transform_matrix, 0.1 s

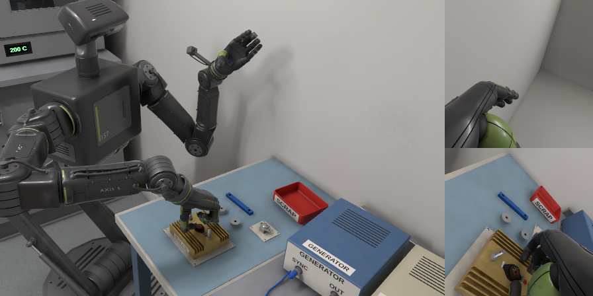R 498 -179 43, 9 -5 -99, 46 89 0, 18, tips 17 24 107, 17 70 108, 6 43 74, -10 40 66, -21 39 60. L 418 144 393, 45 -83 33, -49 -53 -70, 96, tips 15 12 123, 21 -106 124, 4 -106 125, -13 -107 122, -28 -104 102. Base. Camera 861 -874 756, -35 78 -52, 90 44 5
right matrix: -0.882 0.462 0.092 0.498 0.459 0.887 -0.049 -0.179 -0.104 -0.001 -0.995 0.043; gripper: 0.018; thumb: 0.017 0.024 0.107; index: 0.017 0.070 0.108; middle: 0.006 0.043 0.074; ring: -0.010 0.040 0.066; little: -0.021 0.039 0.060
left matrix: -0.753 -0.485 0.445 0.418 -0.151 -0.531 -0.834 0.144 0.641 -0.695 0.326 0.393; gripper: 0.096; thumb: 0.015 0.012 0.123; index: 0.021 -0.106 0.124; middle: 0.004 -0.106 0.125; ring: -0.013 -0.107 0.122; little: -0.028 -0.104 0.102
base: 0.000 0.000 0.000

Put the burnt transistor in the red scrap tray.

right matrix: -0.882 0.462 0.092 0.497 0.460 0.887 -0.049 -0.180 -0.104 -0.001 -0.995 0.035; thumb: 0.017 0.023 0.106; index: 0.016 0.070 0.108; middle: 0.006 0.043 0.075
left matrix: -0.753 -0.485 0.445 0.418 -0.151 -0.531 -0.834 0.144 0.640 -0.695 0.326 0.393
